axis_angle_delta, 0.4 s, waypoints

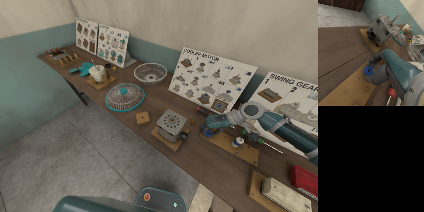R 441 -185 30, -1 1 -100, -1 100 1, 28, tips 15 21 125, 24 63 125, 6 65 125, -9 41 58, -21 41 52. Base. Camera 129 11 560, 63 14 -76, 20 -98 0

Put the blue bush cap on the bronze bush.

position: -0.2 1.9 10.1; rotation: 0.10 -0.93 -0.36 4.3; gripper: 1.4; thumb: 0.3 2.5 -0.7; index: -0.2 -1.2 -0.4; middle: -0.1 -1.1 -0.4; ring: -0.1 0.1 -0.1; little: 0.0 0.1 -0.1
base: 0.0 0.0 0.0
